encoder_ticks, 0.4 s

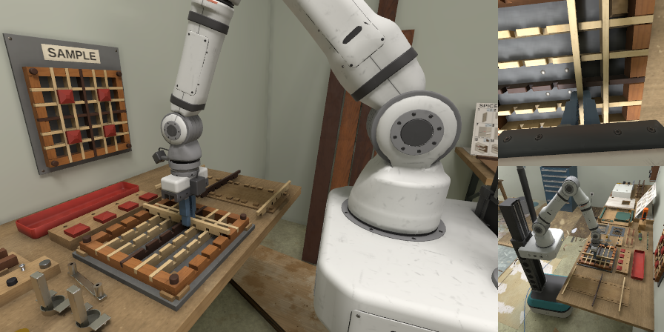R joints 0 35 125 0 20 8, 484 2 40, 0 0 -100, -14 -99 0, 7. Torso joints 530. Base. Camera 163 481 361, 31 -90 -31, -94 -33 1
2045,2451,3466,2050,2275,2144,7,530,0,0,2048

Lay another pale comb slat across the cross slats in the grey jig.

2046,2468,3466,2050,2257,2143,0,530,0,0,2048
